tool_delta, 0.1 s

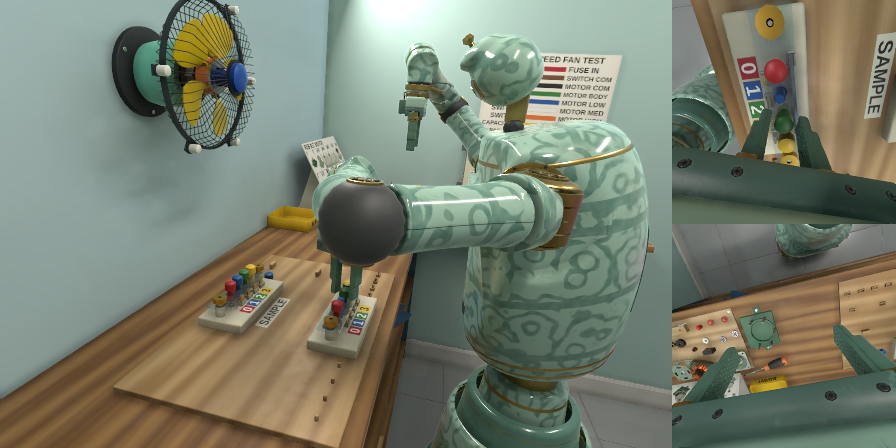R 213 105 1106, 0 100 0, -26 0 -96, 110. L 37 346 701, 0 100 1, -82 -1 58, 30. Base. Camera 426, 2 30 96, 100 -6 0

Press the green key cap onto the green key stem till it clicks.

R501500499500500500500 L500499500500500500505 B500500500
